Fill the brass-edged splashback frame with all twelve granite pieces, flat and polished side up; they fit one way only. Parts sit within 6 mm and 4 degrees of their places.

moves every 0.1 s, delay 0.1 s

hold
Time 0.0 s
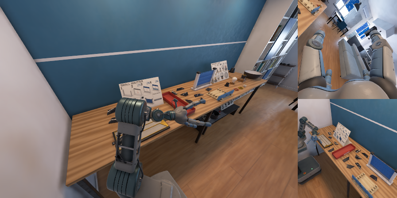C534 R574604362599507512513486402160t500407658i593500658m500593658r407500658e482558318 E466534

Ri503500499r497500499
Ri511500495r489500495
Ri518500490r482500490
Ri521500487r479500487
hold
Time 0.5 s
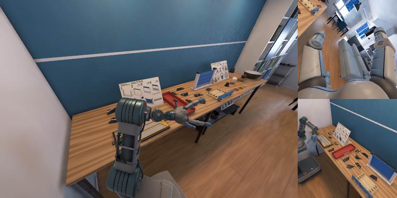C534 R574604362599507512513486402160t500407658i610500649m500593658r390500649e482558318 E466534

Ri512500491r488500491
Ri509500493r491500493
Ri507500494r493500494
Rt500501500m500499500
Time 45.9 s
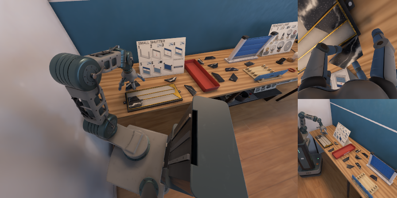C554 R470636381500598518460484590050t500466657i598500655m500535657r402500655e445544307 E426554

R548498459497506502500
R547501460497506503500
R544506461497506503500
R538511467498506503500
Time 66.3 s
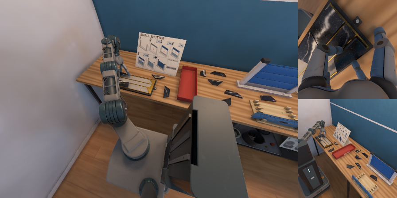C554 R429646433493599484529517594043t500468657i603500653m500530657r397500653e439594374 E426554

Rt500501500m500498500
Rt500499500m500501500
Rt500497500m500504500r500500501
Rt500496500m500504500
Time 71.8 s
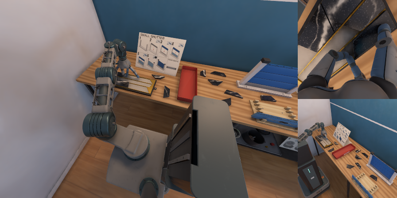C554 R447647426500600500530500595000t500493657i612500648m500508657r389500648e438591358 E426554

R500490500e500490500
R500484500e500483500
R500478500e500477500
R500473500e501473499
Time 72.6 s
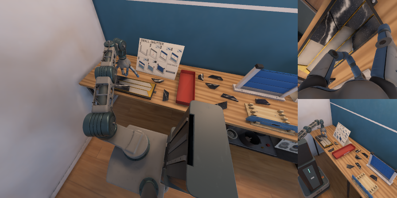C554 R447646426500600500530500595000t500493657i612500648m500508657r389500648e438589358 E426554

R500477500e500476500
R500477500e500476500
R500478500e500477500
R500478500e499477500
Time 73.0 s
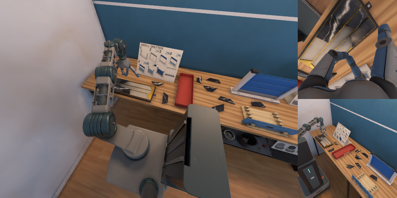C554 R447646426500600500530500595000t500493657i612500648m500509657r389500648e438589358 E426554

R500477500e500476500
R500479500e500479500
R500484500e499483500
R500491500
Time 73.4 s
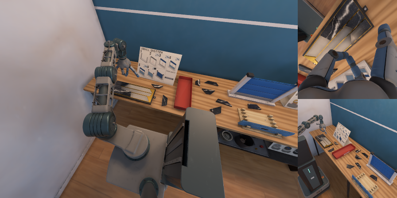C554 R447646426500600500530500595000t500493657i612500648m500509657r389500648e438590358 E426554

hold
hold
hold
hold
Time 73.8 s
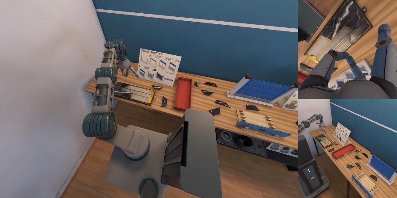C554 R447647426500600500530500595000t500493657i612500648m500509657r389500648e438591358 E426554

hold
R502498500503499500500t500501499i501500499m500498498r499500500
R505496500507498499500t500496500i505500496m500502500r494500497
Rt500491501i510500492m500508501r489500492
Rt500490501i510500492m500509501r489500491e504503491
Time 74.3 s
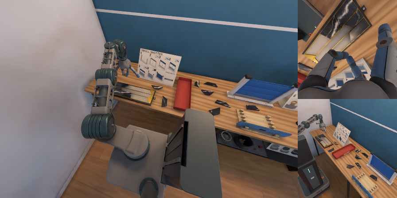C554 R448646427500600506528494596000t500490657i614500646m500510656r385500646e438594355 E426554

R501501501500500500500e506502492
Rt500498500i504500496m500503500e509502490
Re509503492
R500499500t500501500m500499500
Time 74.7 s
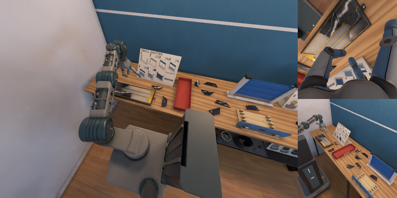C554 R449646427501600507528494596016t500482657i623500639m500518657r376500638e441594352 E426554

R501499501501500500500t500496500i500500501m500504500
R507494501511495499500
R515488501521489497500t500495500i501500500m500505500e514501457
R515487498520483495500t500494500m500506500e516485454
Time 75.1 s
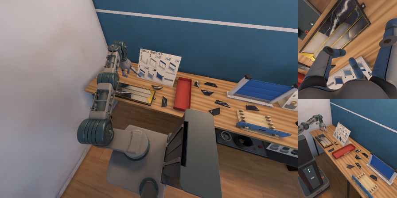C554 R451646427502599517523483596022t500479657i624500638m500521657r376500638e443597343 E426554

R508487498514478494500
R502497502508477492500t500493500m500508500e502493478
R496502500507477491500t500496500m500505500
R489502495511481492500t500491500m500509500
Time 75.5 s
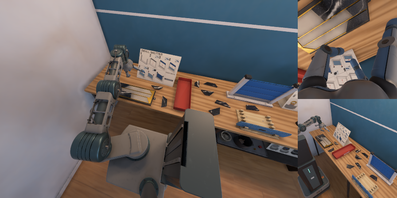C554 R454641428502593536491465593037t500472657i624500638m500528657r376500638e446592332 E426554

R482503494515485494500e501515463
R484504495513491496500e501514469
R491503497509496498500t500499500
R496503499
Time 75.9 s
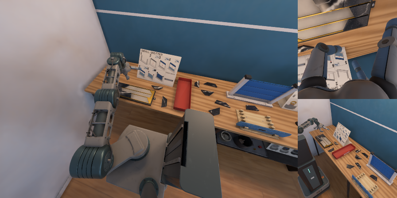C554 R448643427501585552470451582052t500464657i624500638m500535657r376500638e446597321 E426554

R498499500502500500500
R500500500
hold
hold
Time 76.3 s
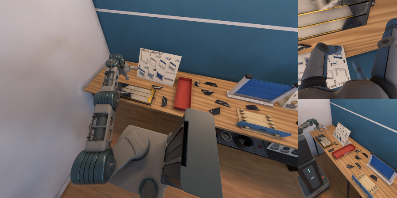C554 R447642426501584555470448580052t500465657i624500638m500535657r376500638e446597319 E426554

B496500495
B487500486
B477501473
R503499500 B468501462
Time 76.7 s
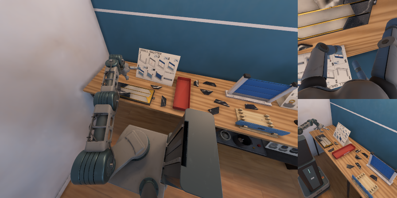C554 R447642426502584555469448580052t500465657i624500638m500535657r376500638e449597319 E426554

B460502454
R501500500 B452502446
B446503438
R502500500 B441504433
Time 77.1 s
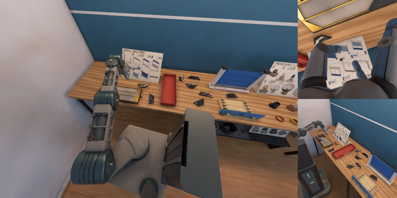C554 R448643426502584554470448580052t500465657i624500638m500535657r376500638e451597320 E426554

B437504428
B434504427
B433505425
B433505424
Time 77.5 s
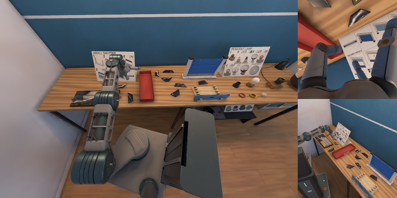C554 R448643426501584554470448580052t500465657i624500638m500535657r376500638e451597320 E426554

B435505428
B438504433
B443504437
B449503443
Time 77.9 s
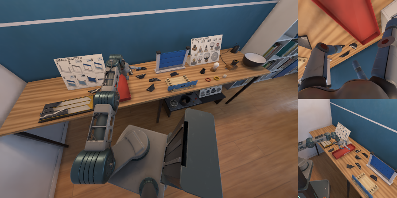C554 R448642426501584554470448580052t500465657i624500638m500535657r376500638e450597320 E426554

B456503451
B463502460
B472501470
R498500500 B482501481
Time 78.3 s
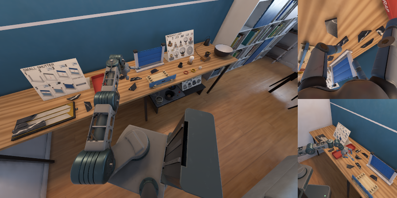C554 R448642426501584554470448580052t500465657i624500638m500535657r376500638e448597319 E426554

R497500499 B492501490
R497500499
hold
hold
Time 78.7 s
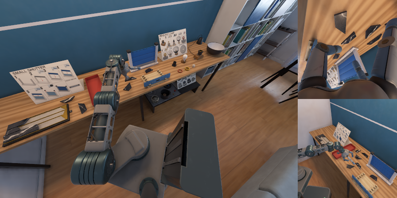C554 R447642426501584555470448580052t500465657i624500638m500535657r376500638e446597319 E426554

hold
hold
hold
hold
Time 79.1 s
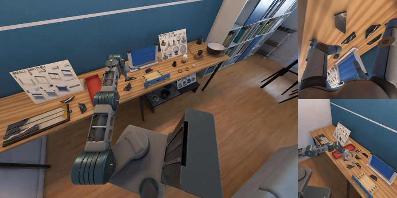C554 R447642426501584555470448580052t500465657i624500638m500535657r376500638e446597319 E426554

hold
hold
E504499
E523495
E554489
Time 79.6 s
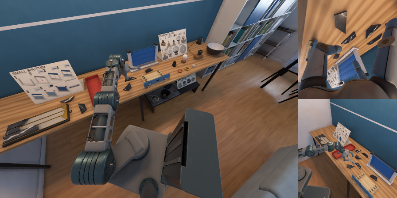C554 R449642427502584555470448580052t500465657i624500638m500535657r376500638e447597320 E426554

E586482
E609477
E615475
E602478
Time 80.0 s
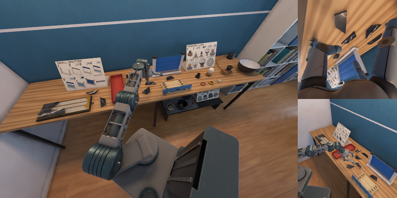C550 R523644429521584550501448586052t500465657i624500638m500535657r376500638e482598330 E447550

E573484
hold
hold
hold
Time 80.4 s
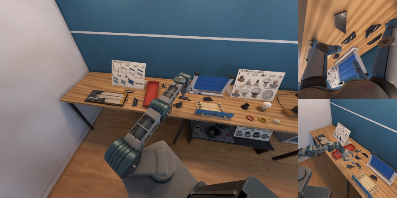C546 R582645411536584541527448581052t500465657i624500638m500535657r376500638e513600329 E465546

hold
hold
hold
hold
B502500498
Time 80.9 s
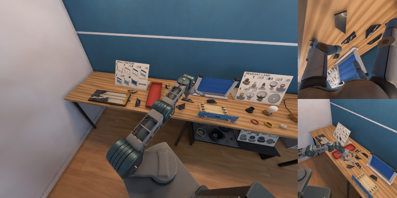C546 R584645410536584541528448581052t500465657i624500638m500535657r376500638e514600329 E466546

B507500490
B515500477
R500500501 B523499461
B531498447
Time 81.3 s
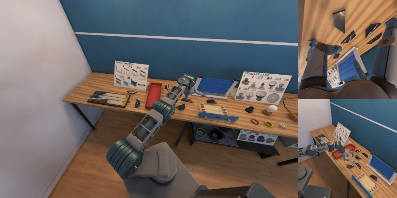C545 R584645410536584541528448581052t500465657i624500638m500535657r376500638e514600329 E466546

R502501500 B537497436
R501501500 B542496429
B547495424
B551495421
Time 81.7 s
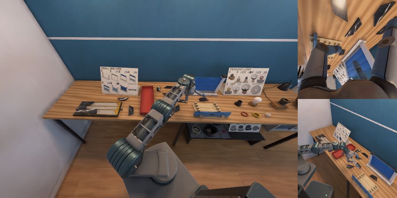C545 R584645410536584541528448581052t500465657i624500638m500535657r376500638e514600329 E466546

B554494419
B555494418
R501500500 B555494420
B554494425
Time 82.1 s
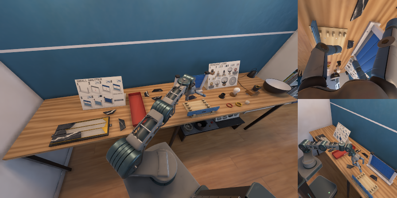C546 R584645410536584541528448581052t500465657i624500638m500535657r376500638e514600329 E466546

B551494429
B548495436
B543496444
B537496452
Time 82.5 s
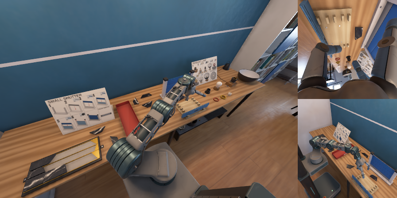C546 R584645410536584541528448581052t500465657i624500638m500535657r376500638e515600328 E466546

R500500500 B531497460
R500500500 B524497472
B516498483
B507498492
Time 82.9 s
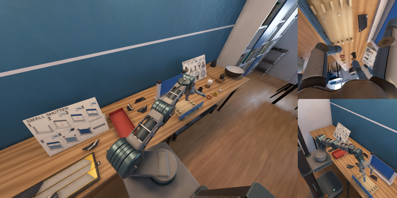C546 R584645410536584541528448581052t500465657i624500638m500535657r376500638e514600328 E466546

R499499499
hold
R500500500
hold
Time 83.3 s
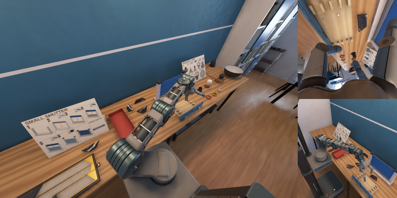C546 R584645410536584541528448581052t500465657i624500638m500535657r376500638e514600329 E466546

hold
hold
hold
hold
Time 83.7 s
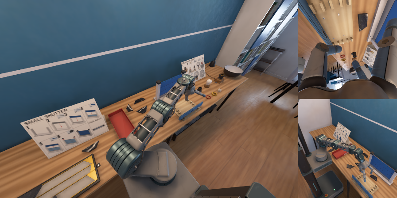C546 R584645410536584541528448581052t500465657i624500638m500535657r376500638e514600329 E466546

hold
B500500500 E503501
E520509
E550522
E583536
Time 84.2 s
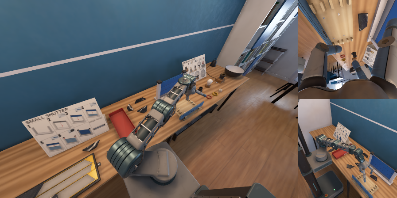C547 R592645406538584539532448579052t500465657i624500638m500535657r376500638e518599328 E468547

E608546
E615549
E604545
E576533
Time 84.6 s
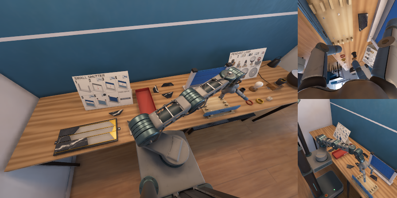C558 R659641351551584519563448558052t500465657i624500638m500535657r376500638e559596313 E494558

hold
hold
hold
hold
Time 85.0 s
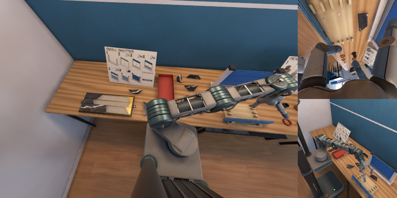C563 R679640318554584508573448544052t500465657i624500638m500535657r376500638e573595300 E505563

hold
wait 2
R498500500499499500500t500497500m500503500
R494500500498497501500t500494500m500506500
R486500501496492502500
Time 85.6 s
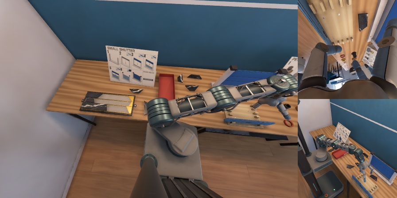C563 R678640318554584508573449545055t500463657i624500638m500537657r376500638e573594300 E506563

R479499501494488502500t500495500m500505500
R478499502494487501500m500504500e484471492
R479500502495489501500e482457494
R480500502495490501500e484464496
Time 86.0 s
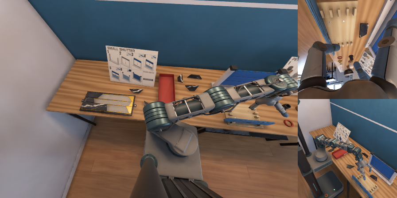C563 R671640319551586510565454560067t500457658i624500638m500543657r376500638e566584297 E506563

R480500502495489501500e488473497
R481500501495489502500e489476498
R473500502492485501500e484470499
R458500505488478500500e471461498
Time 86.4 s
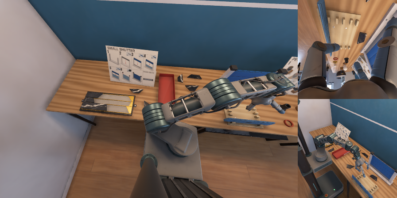C563 R662640319548587511555460574068t500457658i624500638m500544657r376500638e560572295 E506563

R446499506486472499500e463459495
R443501505484470498500e461464494
R443508504484469500500e466470497
R443516505483468505500e475476504
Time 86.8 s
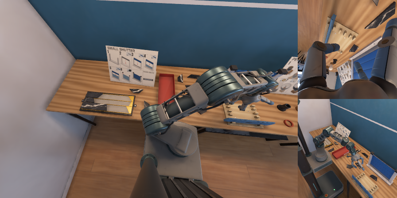C563 R640640322546588512518478596068t500457658i624500638m500544657r376500638e544556293 E506563

R445527506483469512500e490485513
R449539506483469519500e508494521
R456549505486472523500e525505525
R466554504489478523500
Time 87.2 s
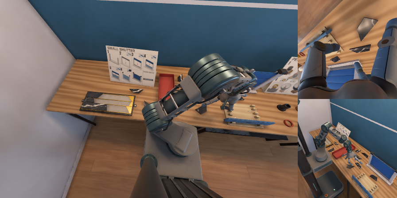C563 R617653324524597507474500596068t500457658i624500638m500544657r376500638e545553300 E506563

R477550502493485519500
R487540501496492511500
R494528500499497505500
R498516500500499502500
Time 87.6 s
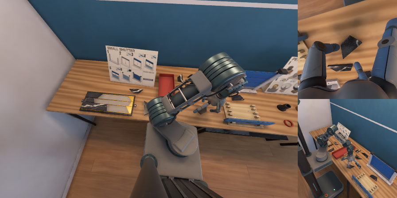C563 R607672325501600500455501589068t500457658i624500638m500544657r376500638e556560306 E506563

R500506500
hold
R500500500
hold
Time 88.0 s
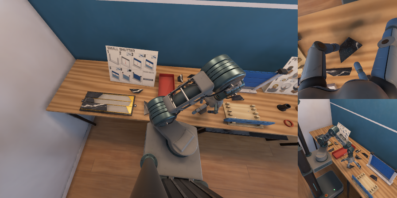C563 R607675325500600500455500589068t500457658i624500638m500544657r376500638e557561307 E506563

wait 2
R500500499
R500500498
R499502497
R499505496
R499510497
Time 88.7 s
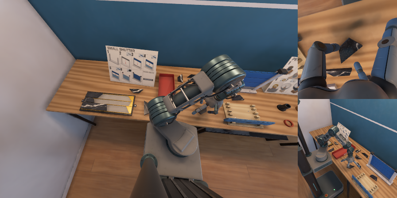C563 R607676324500600500455500589068t500457658i624500638m500544657r376500638e557561306 E506563

R500516499t500501500m500499500
R500519500t500504499i498500501m500494499r501500501
R500518500t500503500i499500500m500497500r500500499
R500512500t500503499i499500501m500496499r501500500
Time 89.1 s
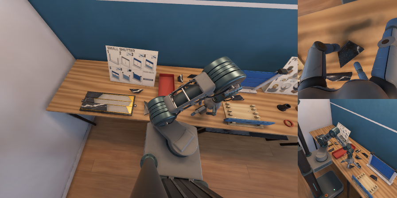C563 R606682323500600500455500589063t500459657i623500639m500541657r376500638e560565307 E506563

R500507500t500499500i501500499m500500501r499500499
Rt500499500
hold
Rt500504501m500495500
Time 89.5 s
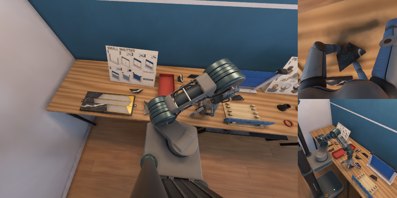C563 R607685323500600500455500589062t500459657i624500638m500540658r375500637e561566308 E506563

Rm500494500
Rt500505500m500494499
Rt500506500m500494500
Rt500501500m500498500
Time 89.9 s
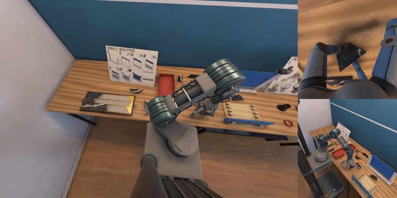C563 R607685323500600500455500589052t500464658i624500638m500535658r375500637e561566308 E506563

Rt500504499i499500501m500494498r502500502
Rt500506497i497500503m500489496r507500506
Rt500509497i494500505m500486495
Rt500508497i493500505r507500506
Rt500509497i493500505r507500505
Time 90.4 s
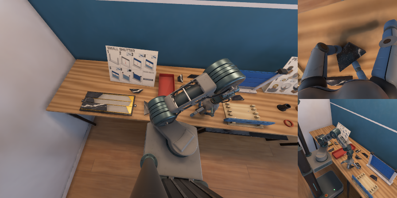C563 R606685323500600500455500589050t500465657i619500642m500534657r382500643e561566308 E506563

Ri493500505r507500505
Ri494500504r507500505
Ri494500504r507500505
Ri494500504r507500505
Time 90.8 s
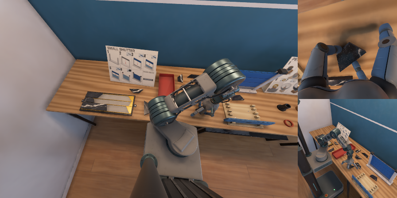C563 R607685323500600500455500589050t500465657i611500647m500534657r390500650e561566308 E506563

R500498500r507500504
R500495500i495500503m500486495r504500502
R500488500i495500503
R499480500i495500503r503500501
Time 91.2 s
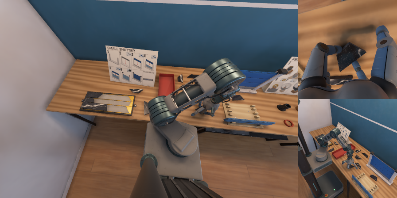C563 R606683323500600500455500589050t500465657i605500651m500534657r397500653e560565307 E506563

R494470502501501500500i496500503r504500502e481485492
R486463505502502500500i496500503r504500502
R472459510504502499500i495500503r504500502
R461461516507503499500
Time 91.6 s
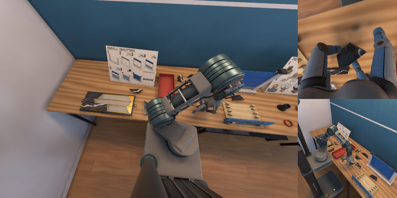C563 R600668326501600503457497590050t500465657i600500655m500534657r401500655e549556303 E506563

R450468522510504500500
R444477528512505500500
R441487533515505500500
R440493537517505500500
